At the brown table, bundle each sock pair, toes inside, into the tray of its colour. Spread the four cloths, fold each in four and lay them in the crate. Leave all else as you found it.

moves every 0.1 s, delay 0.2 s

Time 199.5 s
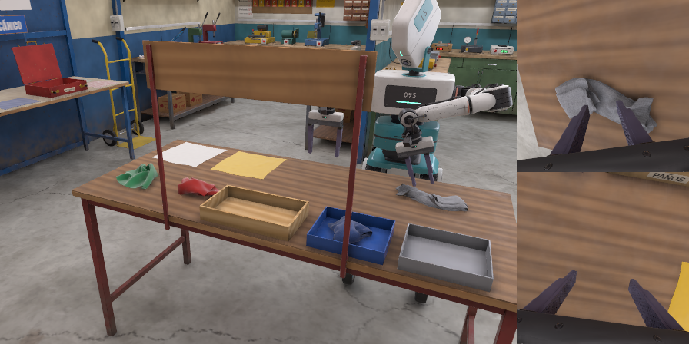C523 R566644641500600500410500544102e539590709 L657661605530595491413531538053e708578601

L486496512504511508506
L486497512504511508500
L486497513504511508504
L487498513504510507500
L489499511503509506500e505501499
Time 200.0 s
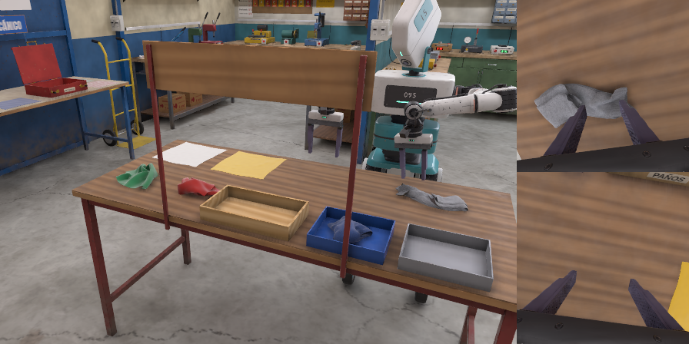C523 R566644641500600500410500544102e539590709 L649659612512599495419512557064e713579599

L492499508502507505500e503499500
L494499506502505504500
hold
L499500501500500500503
L500500500500500500500
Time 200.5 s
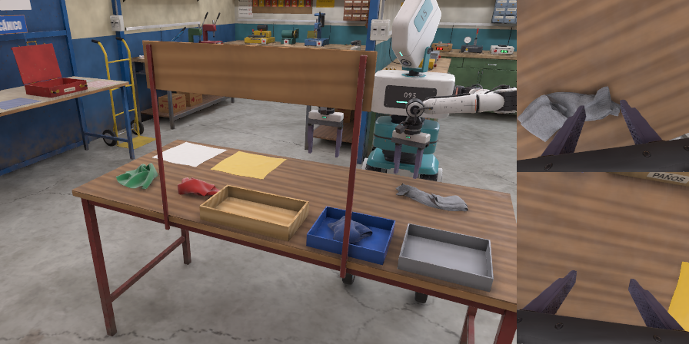C523 R566644641500600500410500544102e539590709 L644658618500600500428500569068e715580599

hold
hold
hold
hold
L500503502
L500506505499500499494
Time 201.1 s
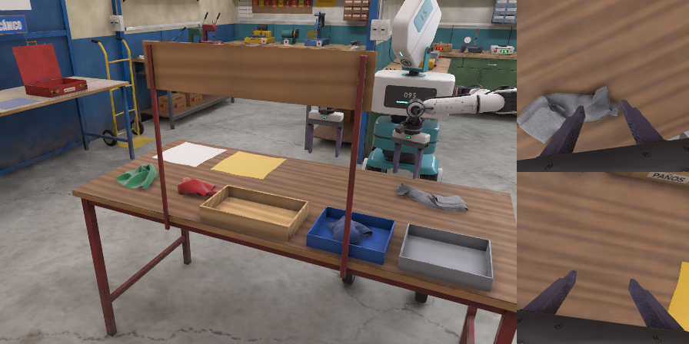C523 R566644641500600500410500544102e539590709 L644658618500600500428500569071e715580599

L500510507498500498500
L501514508498500498490
L501517508498500498500
L501519508498500498500
L501520505498500498500
